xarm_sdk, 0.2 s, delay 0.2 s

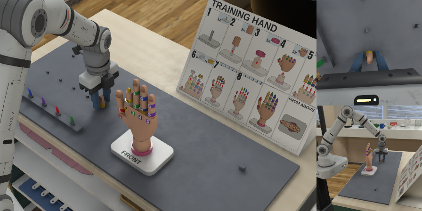R 519 278 908, 0 0 -100, 98 22 0, 32. Camera -10 -684 1906, 44 58 -68, 79 -61 0
arm.set_servo_cartesian([519.1, 277.9, 908.1, -179.8, 0.0, 102.7])
arm.set_gripper_position(249)

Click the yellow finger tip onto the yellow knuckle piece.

arm.set_servo_cartesian([519.3, 278.0, 908.4, -179.8, 0.0, 102.7])
arm.set_gripper_position(0)
